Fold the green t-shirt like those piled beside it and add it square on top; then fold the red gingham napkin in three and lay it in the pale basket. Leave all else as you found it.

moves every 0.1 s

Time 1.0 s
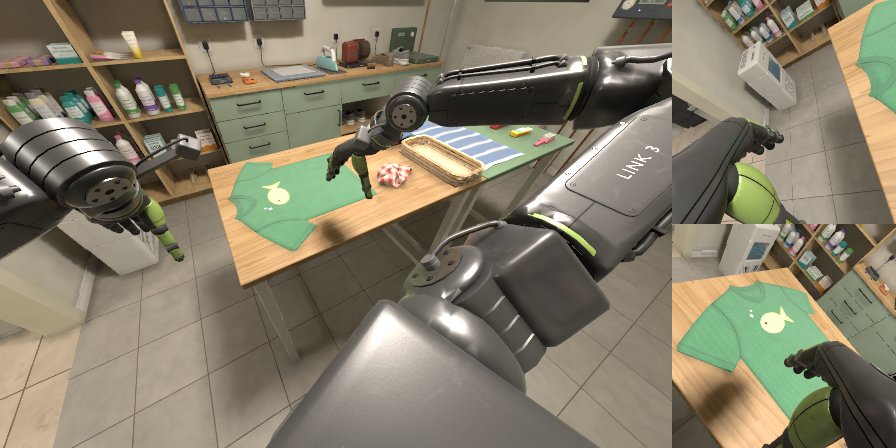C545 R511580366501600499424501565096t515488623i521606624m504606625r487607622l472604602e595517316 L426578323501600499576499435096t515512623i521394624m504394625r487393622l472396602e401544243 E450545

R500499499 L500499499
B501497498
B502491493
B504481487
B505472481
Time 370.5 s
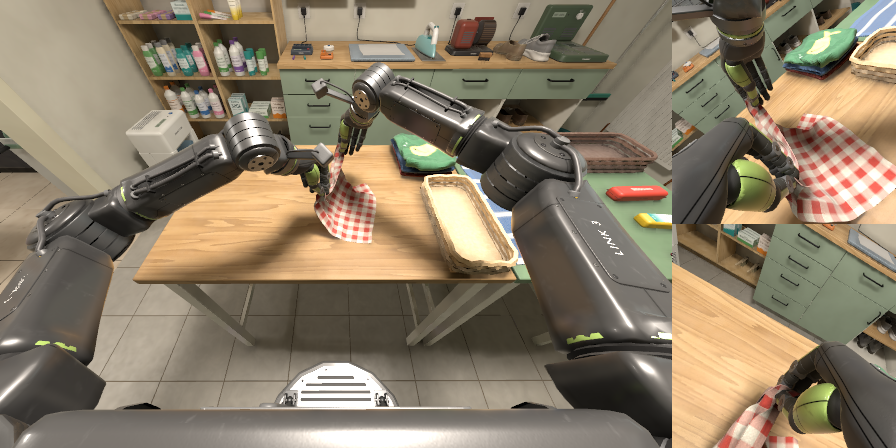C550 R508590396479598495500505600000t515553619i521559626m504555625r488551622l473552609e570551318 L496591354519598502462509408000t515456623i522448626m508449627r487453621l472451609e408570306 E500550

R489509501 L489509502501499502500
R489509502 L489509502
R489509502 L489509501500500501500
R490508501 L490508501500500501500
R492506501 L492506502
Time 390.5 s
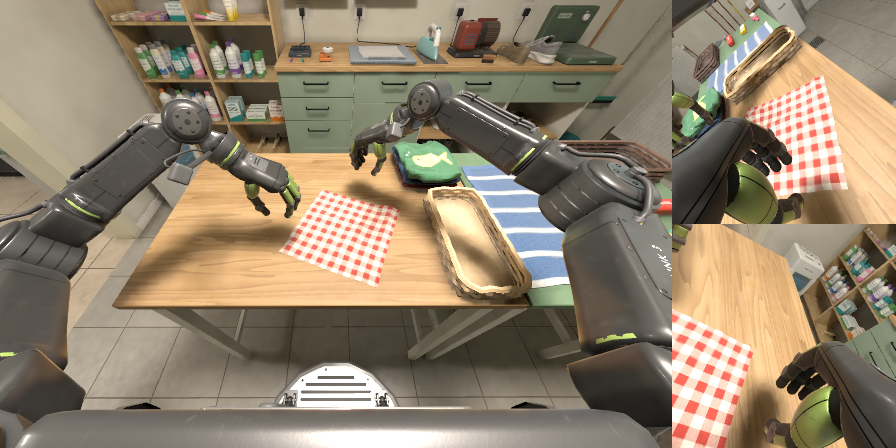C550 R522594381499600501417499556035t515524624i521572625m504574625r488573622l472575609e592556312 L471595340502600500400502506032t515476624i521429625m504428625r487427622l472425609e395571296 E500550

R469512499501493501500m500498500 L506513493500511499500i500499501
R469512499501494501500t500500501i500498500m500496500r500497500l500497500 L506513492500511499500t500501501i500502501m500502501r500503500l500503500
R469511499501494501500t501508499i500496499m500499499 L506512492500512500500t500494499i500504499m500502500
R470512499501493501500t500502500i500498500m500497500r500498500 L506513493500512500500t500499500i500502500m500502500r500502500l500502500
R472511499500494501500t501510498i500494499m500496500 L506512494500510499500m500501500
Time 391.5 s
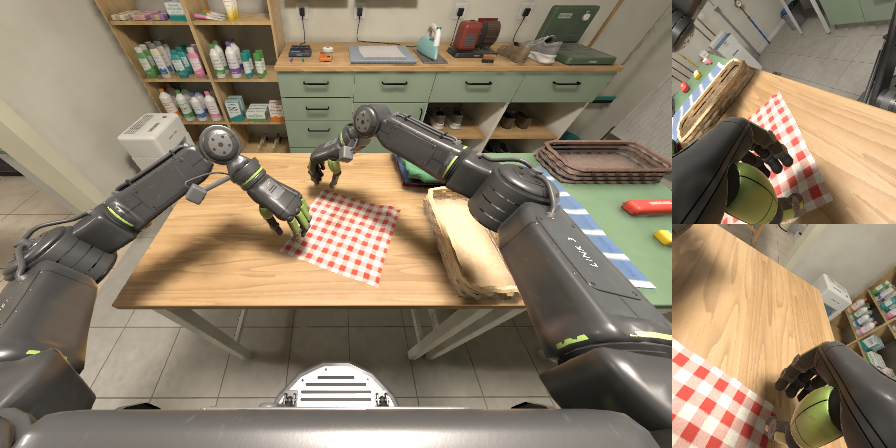C550 R495605381496600502408495539029t515525625i521569626m504569625r488570621l472572609e571562318 L476606335504600499408504539030t515476624i521431626m504430625r487430622l472428609e400577298 E500550

hold
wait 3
R502498499
hold
hold
hold
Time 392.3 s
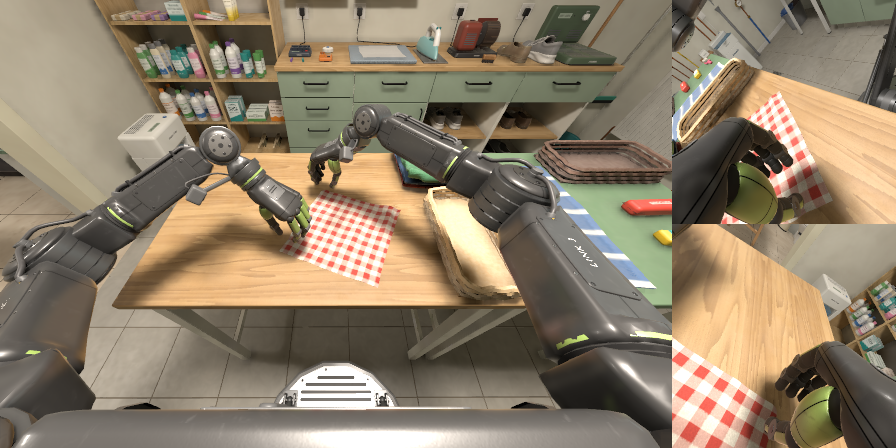C550 R496605381496600502408495539030t515525625i521569626m504569625r488570621l472572609e572562318 L476606335504600499408504539030t515476624i521431626m504431625r487430622l472428609e400577298 E500550

R501501500 L501501499
R501504500 L502504499
R501509499 L503509498
R501513498 L503513498
R501515498 L502514498
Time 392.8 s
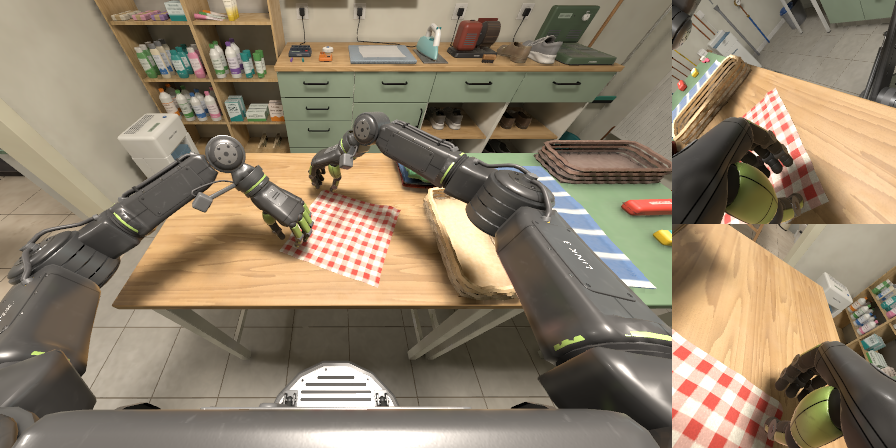C550 R496610381496600502408495539030t515525625i521569626m504569625r488570621l472572609e571565317 L477611334504600498408504538030t515476624i521431626m504431625r487430622l472428609e401579298 E500550

R501514499 L501514499
R500510499 L501511499
R500507499 L501506499
R501504499 L501504499
R501503499 L501504499
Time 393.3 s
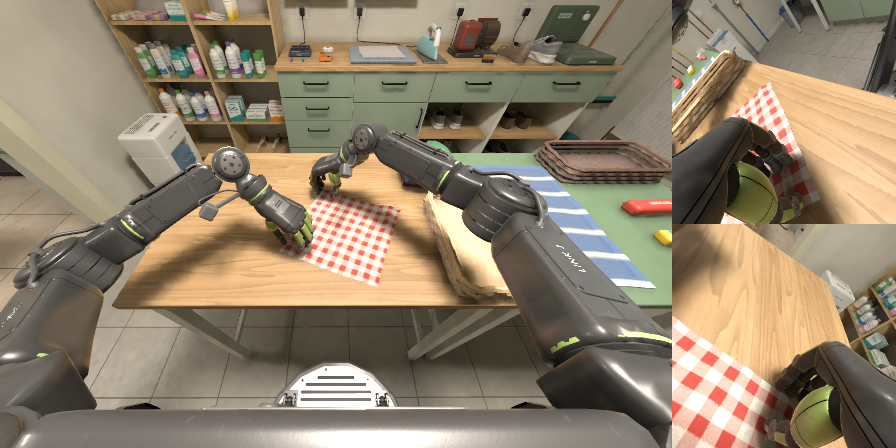C550 R496615381496600502408495539030t515525625i521569626m504569625r488570621l472572609e571568317 L477616334504600498408504538030t515476624i521431626m504431625r487430622l472428609e401581297 E500550

R501503499 L501504500
R500503499e498498501 L500503500
R500503499 L500503499
R501502499 L500503499
R501502499
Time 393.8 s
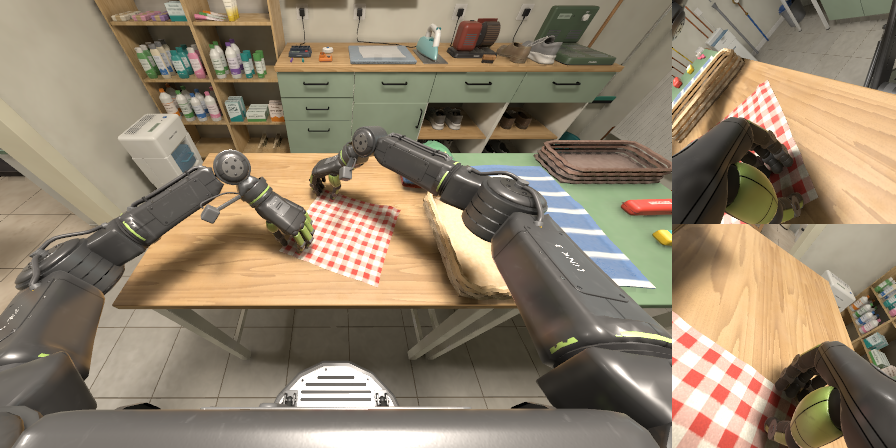C550 R496617381496600502408495539029t515525625i521569626m504569625r488570621l472572609e571568317 L477618335504600499408504538030t515475624i521431626m504431625r487430622l472428609e401582297 E500550

R501502499 L501503499
hold
Rt501499499
Rt501502500i500499500r500496500l500496500 Li500502500r500504500l500504500
R502502499t501501500i500498500m500498500r500498500l500498500 Lt500495499i500504499m500502499r500507500l500507500
R502501498t501506499i500496499r500495500l501495500 L502503498499500499500t501486497i500509498m500504499
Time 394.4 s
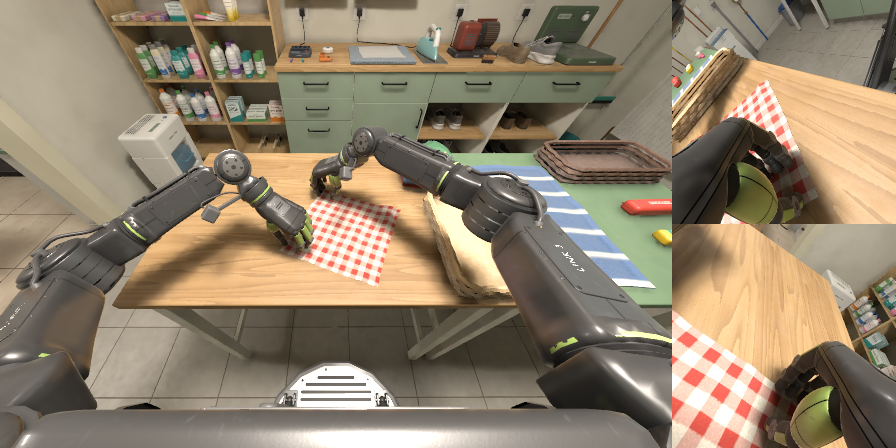C550 R496617381496600502408495539027t515526624i521568626m504568625r488567621l472569609e571568317 L477618335504600499408504538027t515475624i521434625m504432625r487435622l472433609e401582297 E500550

R502501498501499501500t502518495i500490497m500495498r500496500l501496500 L502502498499500498500t502473492i499514496m500507498
R503501498501499502500t503528490i500485495m500493497r500496500l500496500 L503502498499501498500t504468487i499516494m500509497
R503500498t503528488i499485495m500492497 L502500498499500498500t503477490i499513496m500508498r500503500l500503500
R503498498t502518492i499490497m500493499r500497500l500497500 L502499498t502486494i500510497m500506499r500504500l500504500
R502498498501501501500i499490497m500495499r500497500l500497500 L502499498500500499500t502488495
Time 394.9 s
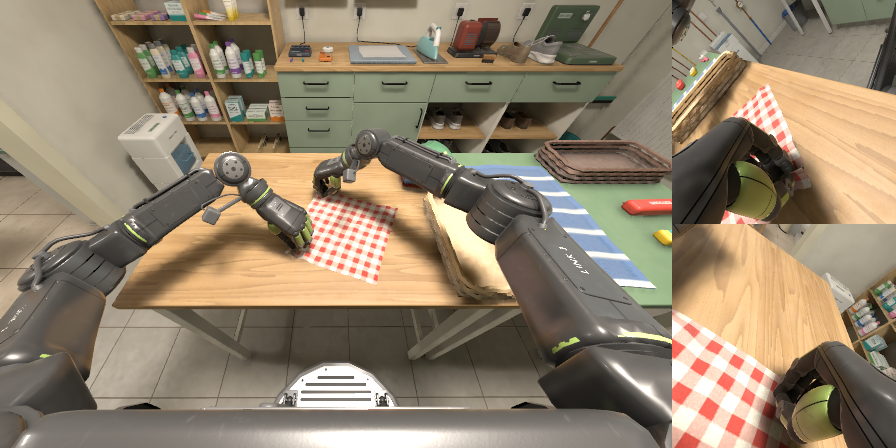C550 R497617380494600503408493538000t516550617i520558623m504558622r488562622l472564609e573569316 L478618334507600497408507538000t516454619i521442623m504442623r487440622l472438609e401583296 E500550

R502499498t499485507i501505502m500505503r500497500l500497500 Lt502488495i500511497m500503500r500504500l500504500
R503500498500500501500t500494504i501499501m500502502r500501500l500501500 L503500498t501491496i500510497r500504500l500504500
Rt499489505i501504501m500504502r500498500l500498500 L503500498t501489496i499512497m500503500
R503499498t501506498i500497499m500497499r500497500l500497500 L503500498t502482491i499515494m500505498r500502500l501502500
Rt499498503i500499501m500497501r500495500l500495500 L503500498t503480490i499516494r500502500l501502500
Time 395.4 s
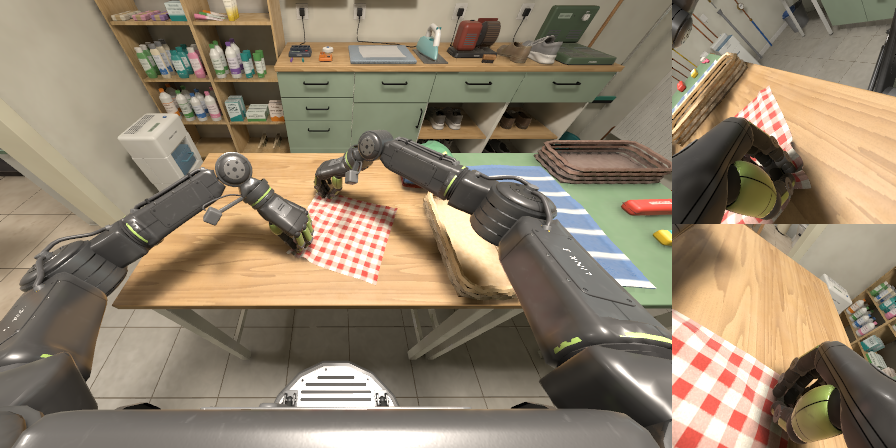C550 R498617380493600503408492539001t516543621i521558624m504560624r488558622l472560609e575569316 L479618334507600497408508539000t516454620i521443624m504445623r487445622l472443609e401583296 E500550

R502499499i500499501r500495500l500495500 Lt503479489i499517493m500505498r500502500l500502500
Rt499497502i500499501m500497501r500495500l501495500 Lr500502500l500502500
Rt500501501i500497500m500495500r500495500l501495500 Li499518493m501505499
Rt500503501i500496500m500495500r500495500l500495500 Lt504479489r500501500l500501500
Ri500496500m500495500r500495500l500495500 Lm501506498r500502500l500502500
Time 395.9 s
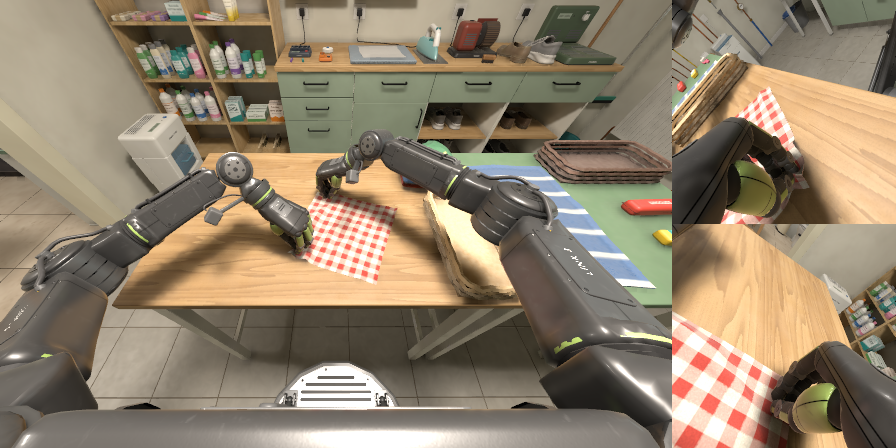C550 R498617380493600503408492539000t515544625i521556625m504553625r488550622l472552609e575569316 L479618334507600497408508539000t516452620i524445625m505445624r487447622l472445609e401583297 E500550

Rt500503500i500496500m500495500r500496500l500496500 Lt503479489i496518492m500507497
Rt500503500i500495500m500495500 Lr500502500l500502500
Ri500494499m500495499
Ri500492498m500496499
R501501499t500510497i499493498
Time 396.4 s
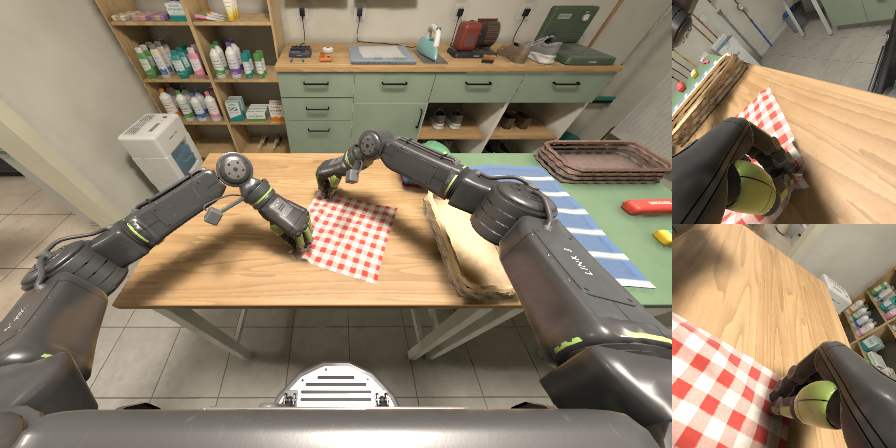C550 R498617380493600503408492539000t515544625i522553626m503549626r488547622l472549609e575569316 L479618334507600497408508539000t516452620i523444625m504446624r487449622l472447609e402583297 E500550

R502500499t502524491i498487495m501494497 L501500499
R502498499t504536482i497481491m502490494 L501498499
R502494498t505537480i498479490m502489494 L501495499500500500500
R502491498 L502492499i497519492m501507497
R502490498 L502490498
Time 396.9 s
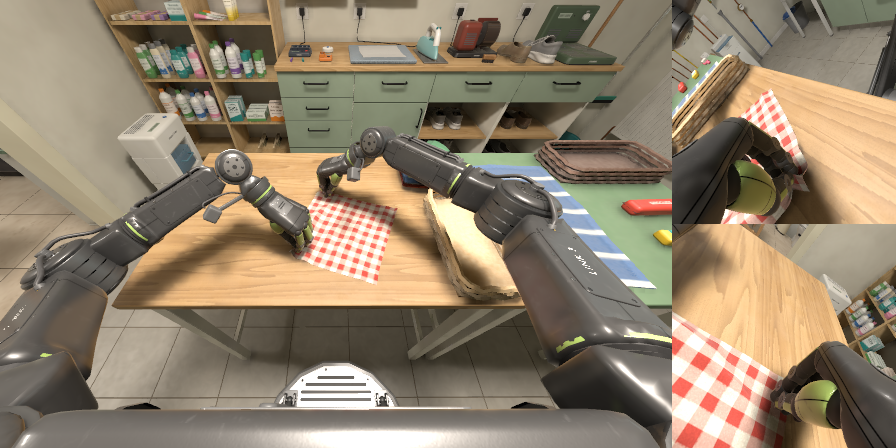C550 R499615380493600503408492539000t513550623i521554627m503548625r488547622l472549609e576568316 L480616333507600497408508539000t515452620i523445625m504446624r487449622l472448609e402583297 E500550

R502490498 L503490498t504479488
R502490498 L502490498t504478488m500507497r500501500l500501500
R502490499t502493501i501496499m502503500r500504500l500504500 L502491499
R502492499 L502493499
R501495499t501494501i500496499m501503500 L502495499i497519492m501508497
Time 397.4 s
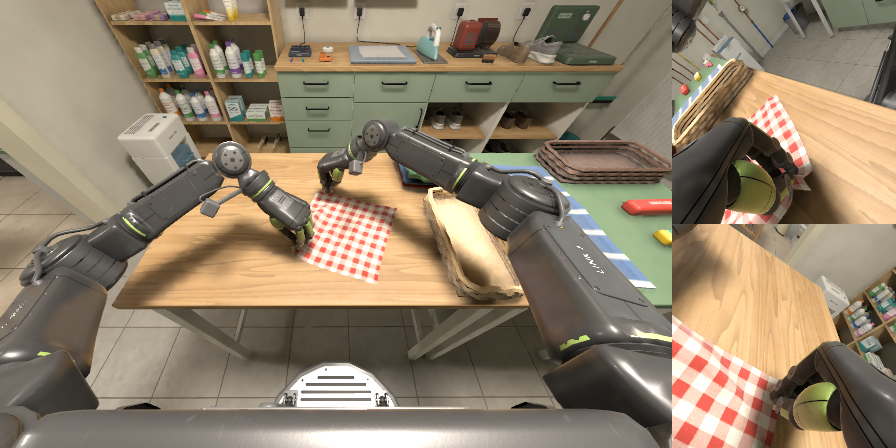C550 R499611379493600503408492539000t515547624i522555627m504548625r488550622l472552609e577566316 L480612333507600497408508539000t515452620i523445626m504446624r487450622l472448609e402581298 E500550

Rt500504498i499492498m500500499 Li497520491
Rt500506497i499492497 L500498499t504477487r500501500
Rt500501499i500496499m500501501 Ll500501500
Rt500500499i500498499
hold
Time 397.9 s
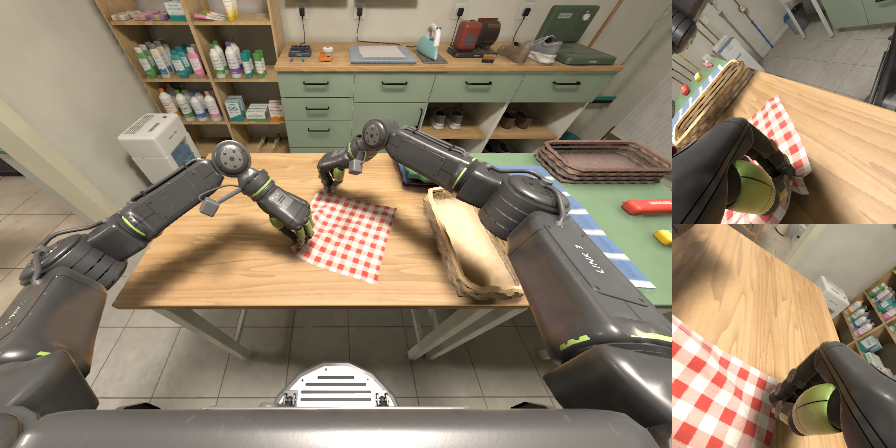C550 R499610379493600503408492539000t515543624i522551626m504549625r488551622l472553609e577566316 L480611333507600497408508539000t513452620i519444626m504447624r487451622l472449609e402581298 E500550

Rt500501499
hold
Ri500501500
Ri500501500
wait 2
R499499499500499500500t500502499i501502501l500501500 L501499499
R498500499500498499500t500499500i501504501m500502500r500502500l500502500
R496500499500498499500t500488500i502514501m500512500r500511500l500512500
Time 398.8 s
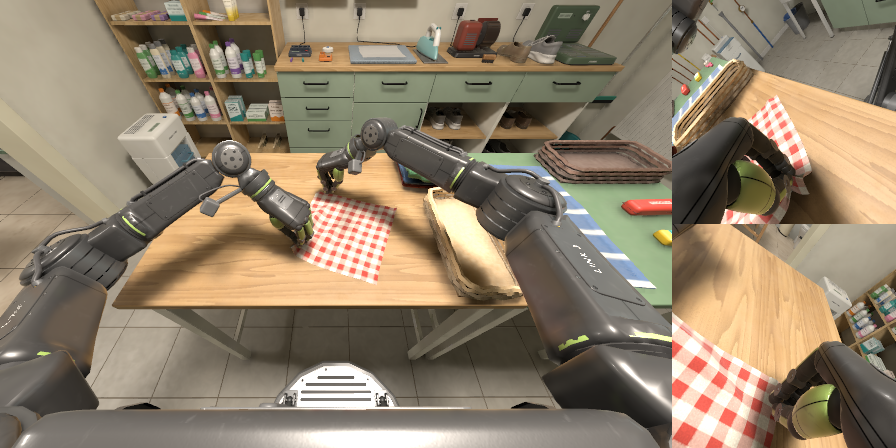C550 R498611379494600503407493537000t514541624i522552626m504551625r488552622l472555609e576566316 L481612333507600497408508539000t513452620i519444626m504447624r487451622l472449609e402581298 E500550

R495500499499498499500t500492500i500508501m500507500r500506500l500506500
R495500499499497499500t500484500i500516499m500511499r500510500l500512500
R496500499500497499500t500495500i499505499m500505500r500505500l500504500
R495500499500497499500t501489500i499511499m500513500r500512500l500512500
R495500499500497499500t501496501i499505500m500507501r500507500l501506500
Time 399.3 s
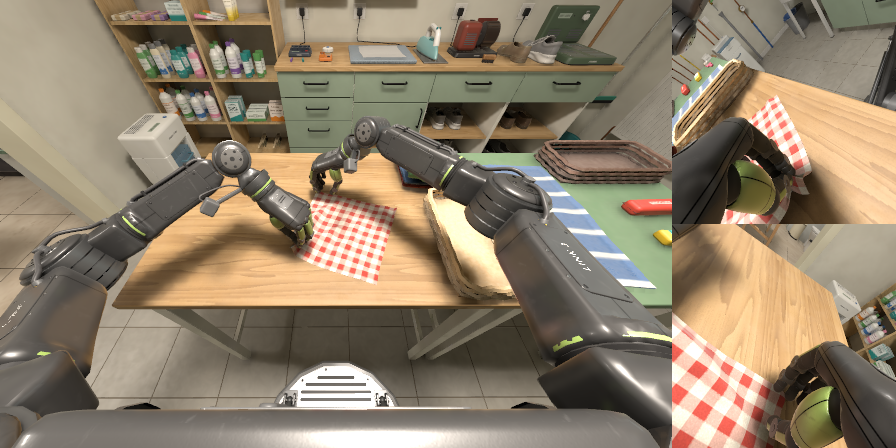C550 R495611379495600501405495532029t514525624i522569626m504568625r487568622l472570610e571566317 L481612333507600497408508539000t513452620i519444626m504447624r487451622l472449609e402581298 E500550

R495500499500497499500t501492501i499508500m500509500r500509500l501509500
R495501499500498499500t500496500
R498502499500499499500i500502500
R500503499
R501504499
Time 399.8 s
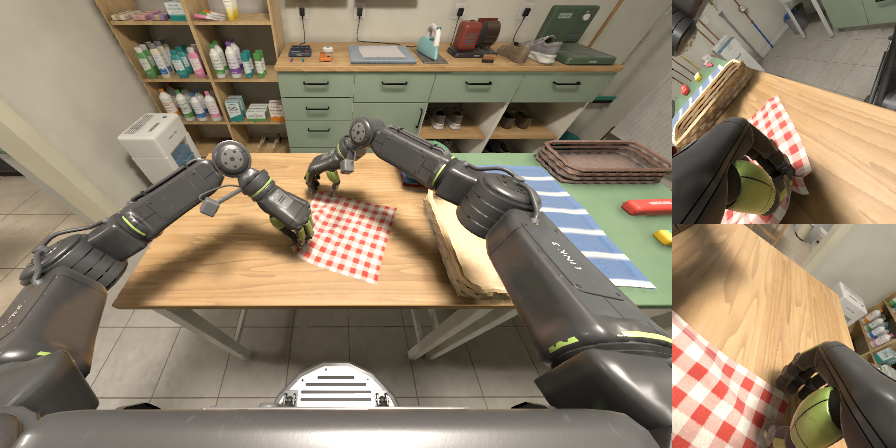C550 R494613379497600501404497529039t515520624i521574626m504574625r487574622l473576610e568566318 L481612333507600497408508539000t513452620i519444626m504447624r487451622l472449609e402581298 E500550

R501504499
R501504498
R501504498
R501504499
R501503500
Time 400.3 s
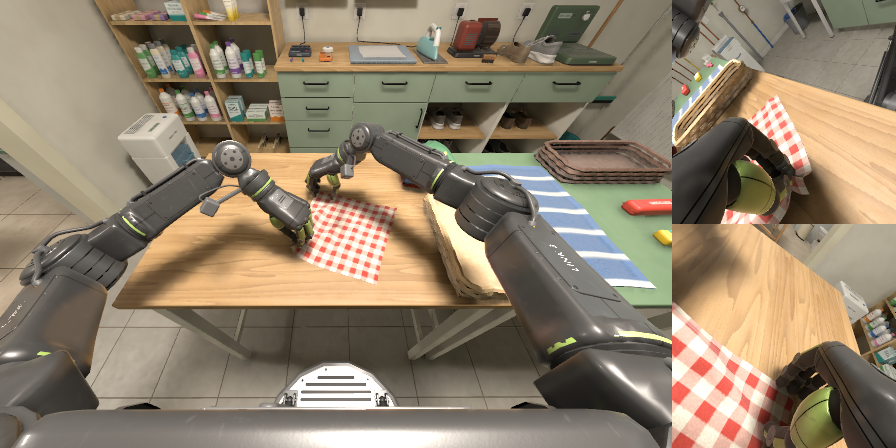C550 R494616379497600501404497529039t515520624i521573626m504574625r487574622l473576610e568568317 L481612333507600497408508539000t513452620i519444626m504447624r487451622l472449609e402581298 E500550

R500503499
R500503499
R501502499
hold
Rt501501501
hold
Ri500498499r500497500l500497500
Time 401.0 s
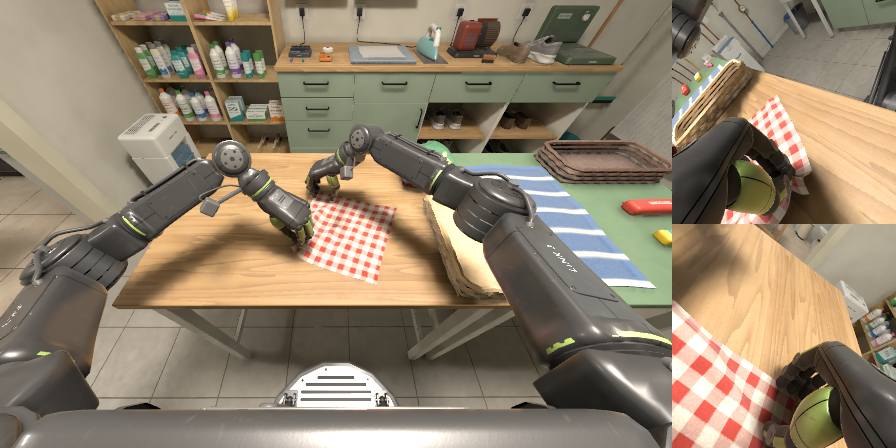C550 R494617380497600501404497529039t515520625i521573626m504574625r487574622l473576610e567569317 L481612333507600497408508539000t513452620i519444626m504447624r487451622l472449609e402581298 E500550

Rt501507499i499494499m500498500r500493500l500492500
R502501498500500501500t501514497i499491498m500496499r500493500
R503501498t502523494i499488497m500493498
R503501498t502525492i500486497m500492498r500497500l500497500
R502499498500500501500t501516495m500493499r500497500l500497500
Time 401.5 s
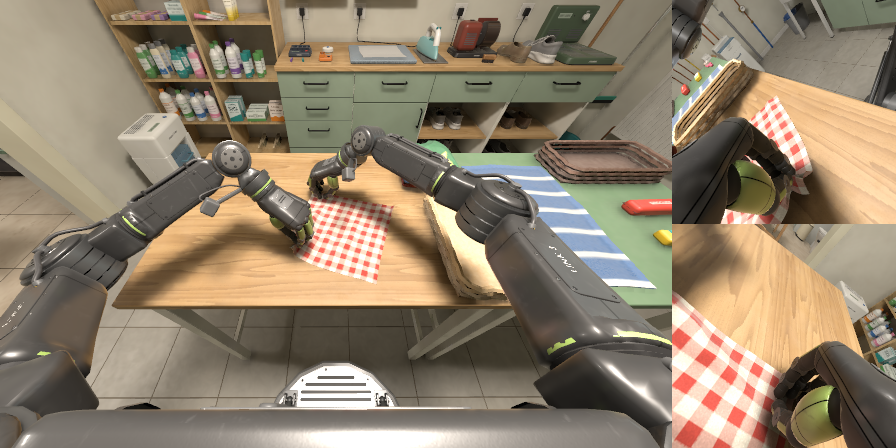C550 R495618379496600501405496529001t517545618i521557622m504566623r487566622l473568610e568569317 L481612333507600497408508539000t513452620i519444626m504447624r487451622l472449609e402581298 E500550

R502498498t498485505i501508503m500503502r500501500l500501500
R503498498m500503502l500503500
R503499498501500501500t499485505i500507502m500501501r500501500l500501500
hold
R503501499500500500500t500498501i500498500m500497500r500498500l500498500
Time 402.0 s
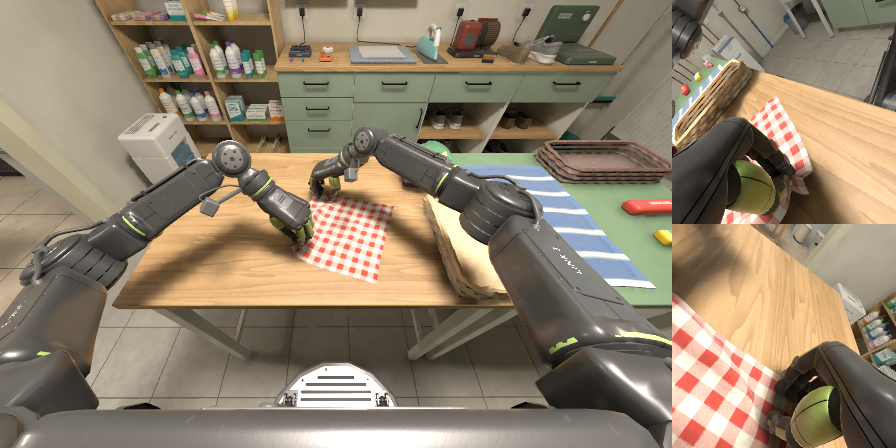C550 R495617379495600502405494529020t515531624i521565625m504566625r488566622l473568610e570570317 L481611333507600497408508539000t513452620i519444626m504447624r487451622l472449609e402581298 E500550

R503501499t500503500i500498500m500499500r500495500l500495500
R503501499t501509498i500495499m500499500
R503501498t502518494i499490497m500496499r500496500l500496500
R502500498t502519493i499490496m500495498
R502499499t502521490i500488495m500493497r500498500l500498500
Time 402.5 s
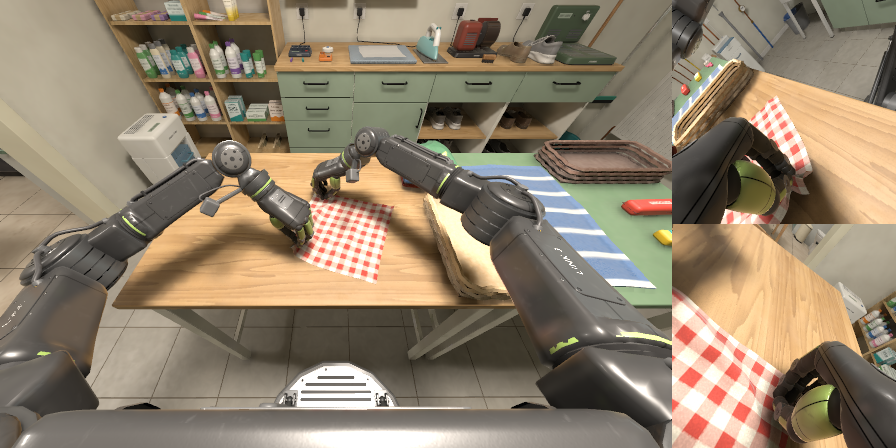C550 R496617379495600502405495529000t517547619i520557623m504561623r487561622l472563610e571570316 L481612333507600497408508539000t513452620i519444626m504447624r487451622l472449609e402581298 E500550

R502499499t498490505i501502502m500498501r500495500l500494500
R503498498t499489506r500494500
R503498498t499491505i500500502m500499502r500494500l500494500
Rt500499502i500498501m500497501r500494500l500494499
Rt500502501i500496500m500496500r500494500l500494499
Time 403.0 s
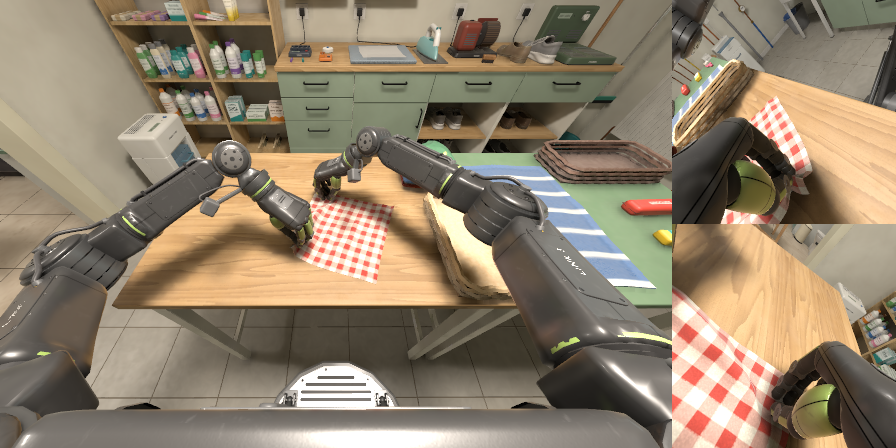C550 R497617378495600502405495529001t515541624i521557626m504558625r487552622l472554609e572570316 L481612333507600497408508539000t513452620i519444626m504447624r487451622l472449609e402581298 E500550

Rt500503501i500494500m500495500r500494499l500494500
Rt500504500i500495500m500495500
R501501499t500505500i500494500m500495500l501498500
Ri500493498m500495500r500499500
Rm500495500
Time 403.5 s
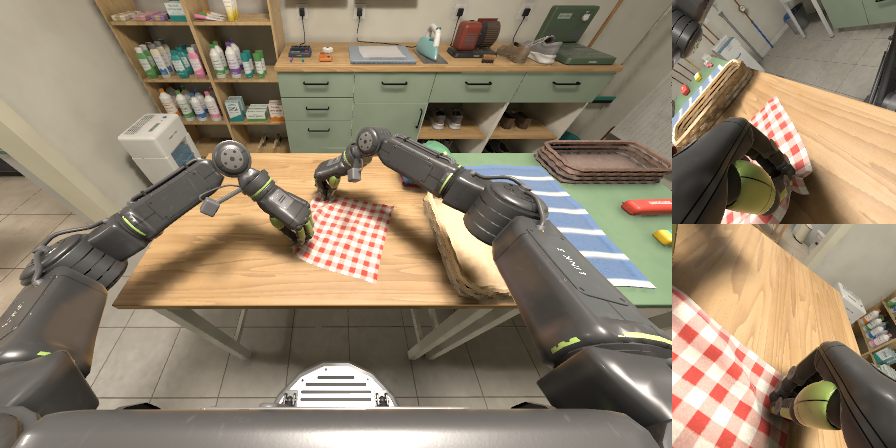C550 R497617379495600502405495529000t515543626i522552626m504551626r487547621l473549609e572570317 L481612333507600497408508539000t513452620i519444626m504447624r487451622l472449609e402581298 E500550

Rt501510497i499494498m500498499
Rt502523491i498488495m501496497
Rt504535483i497481492m501493495
Rt505538480i497478490m501491495
R501499499t505535481
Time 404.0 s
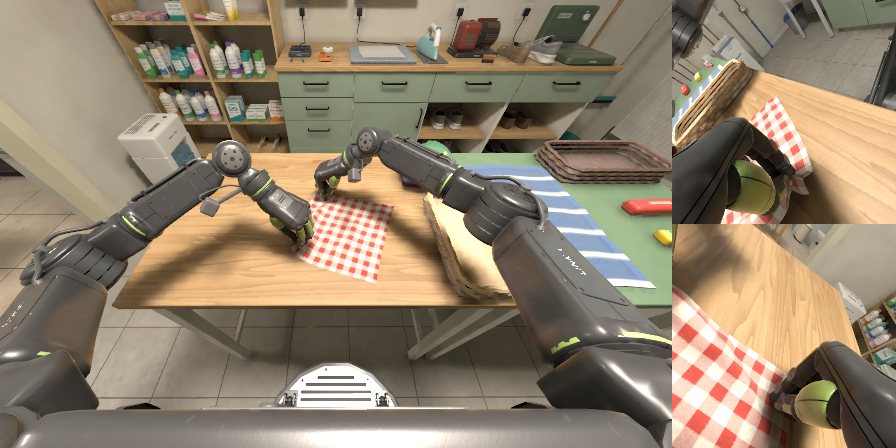C550 R497617378495600502405495529000t514550624i522552626m504550625r487547621l473549609e572570316 L481612333507600497408508539000t513452620i519444626m504447624r487451622l472449609e402581298 E500550

R502497498
R502494498
R502492498
R503491498e502494501
R503491498e502493501
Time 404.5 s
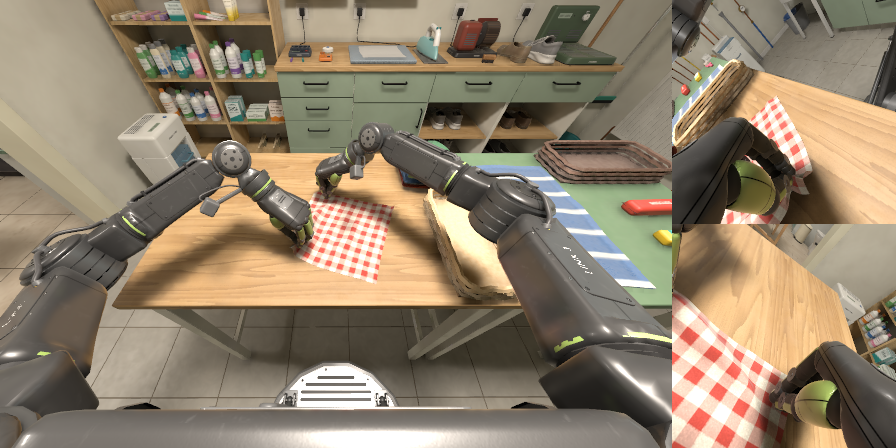C550 R498615378495600502405495529000t514550624i522553626m504551625r487547621l473549609e574568316 L481612333507600497408508539000t513452620i519444626m504447624r487451622l472449609e402581298 E500550

R502492498t501497501i499498499m499500500r500502500l500501500
R502493498t500493500i500499499m499501500r500504500l500504500
R502494499i500498500
R502495499t500496499
Rt500502498i500496499m500499500
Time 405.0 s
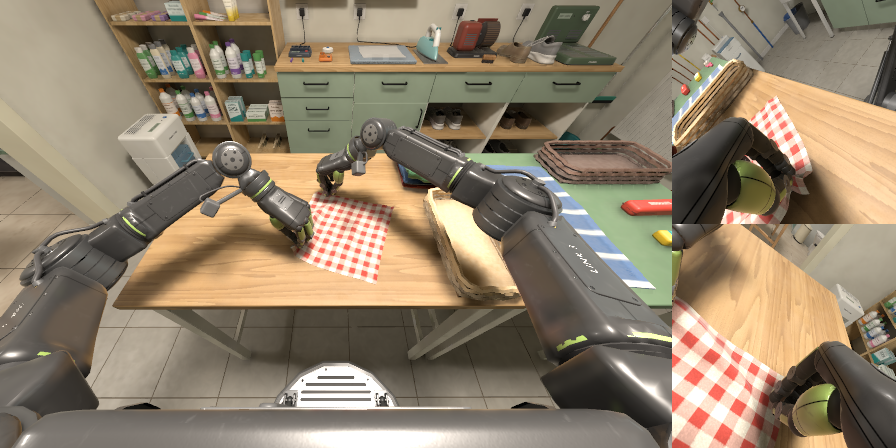C550 R499612378495600502405495529000t514543624i522552626m503551625r487551621l473553609e575567316 L481612333507600497408508539000t513452620i519444626m504447624r487451622l472449609e402581298 E500550

hold
Rt501504499
hold
Ri499497499
hold
Rm501498499
R500499498
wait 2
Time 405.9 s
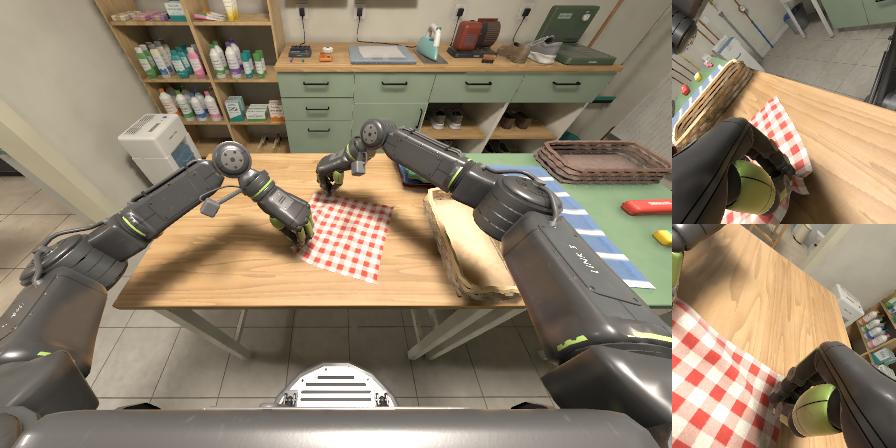C550 R499612377495600502405495529000t514543624i522551626m504551625r487551621l473553609e575567316 L481612333507600497408508539000t513452620i519444626m504447624r487451622l472449609e402581298 E500550

R498498497 L501498499
R496497495t501502499i500499500m500500499r500501500l500501500 L502496498
R494496493500499499500t500493500i501507500m500508500r500508501l499507500 L502495498
R493495491i501506500m500506500r500506500l500506500 L503495498
R490495490t500482501i501515501m500511500r500515500l499514500 L503494498
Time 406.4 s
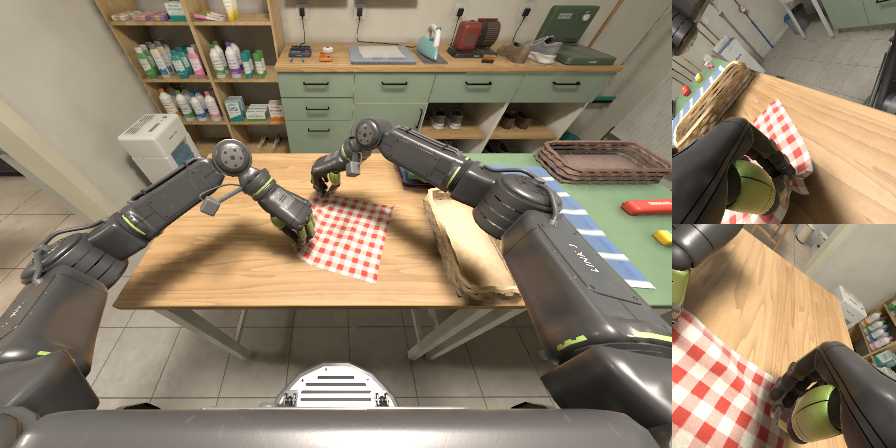C550 R496610374496600502404496529005t514537624i523557626m504557625r487557622l472559609e575566317 L482610332507600497408508539000t513452620i519444626m504447624r487451622l472449609e402581298 E500550

R490495490500500499500t501493500i499506500m500505500r500505500l500506500 L503493498
R490494489499499499500t501487500i498512499m500513500r500510500l499513500 L503493498
R490494489t501497501i498503499m500506501r500504500l501504500 L503494498
R491495490t500491500i499510499m500510500r500510500l501509500 L504494498
R493496491500500499500t500495500m500506500l501506500 L503494498
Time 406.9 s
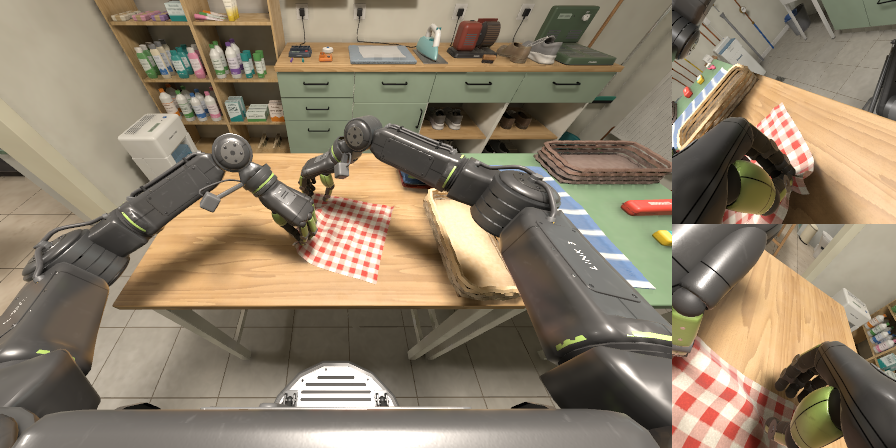C550 R490608369498600501404497528033t515523624i521571625m504571625r487571622l472573609e573565317 L483607332507600497408508539000t513452620i519444626m504447624r487451622l472449609e403580299 E500550

R494496493i500505500 L502495498
R496497495 L502497499
R499498497
L501499499
R501499499
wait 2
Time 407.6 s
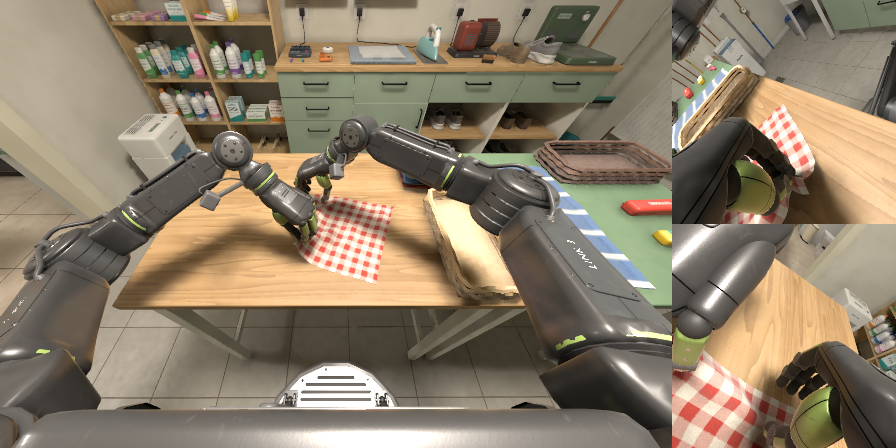C550 R489608368498600501404498528038t515520624i521574625m504574625r487574622l473576609e573564317 L483606332507600497408508539000t513452620i519444626m504447624r487451622l472449609e403579300 E500550

R501500500500499500500
R502502500
R502503501500499500500
R503504502500499499500r500497500l500497500
R503505501500499499500t501508499i500496499m500498499
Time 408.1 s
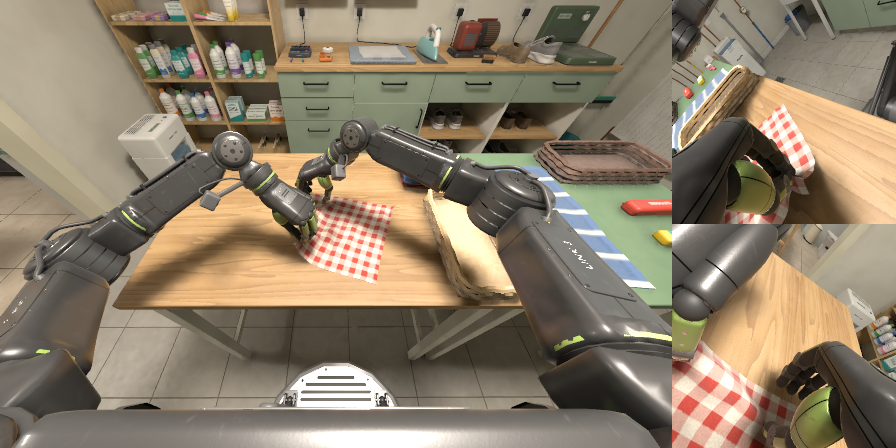C550 R489610369499600500404499526038t515521624i521574625m504574625r487573622l472575609e572565317 L483606332507600497408508539000t513452620i519444626m504447624r487451622l472449609e403579300 E500550

R504506501500499500500t500502500i500497500m500497500
R503506501500499500500t501510498i500494499m500497499
R503506501t500498500i500501500m500501500
R502507500500499500500t501508499i500496500m500498500
R502507500t500495502i500502501m500500501
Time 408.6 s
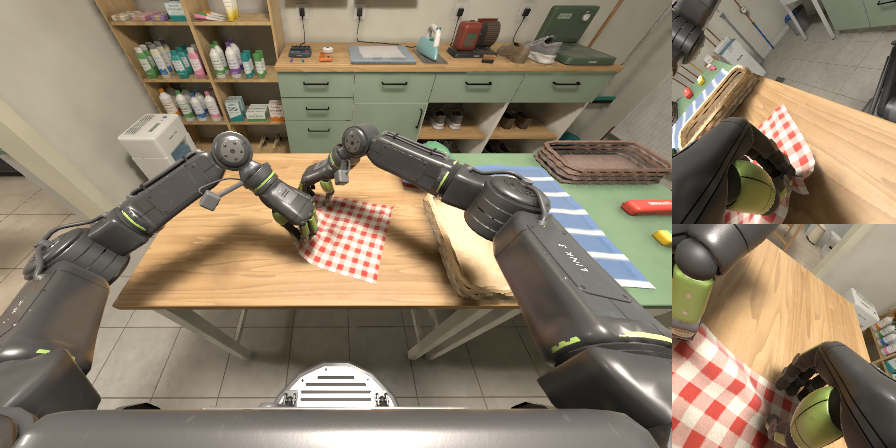C550 R491614370499600500403499524026t516528623i521569625m504571625r487571622l472574609e571567317 L483606332507600497408508539000t513452620i519444626m504447624r487451622l472449609e403579300 E500550

R501506499t500496501
R500506499e499500500
R500506499
R501504499
R501504499
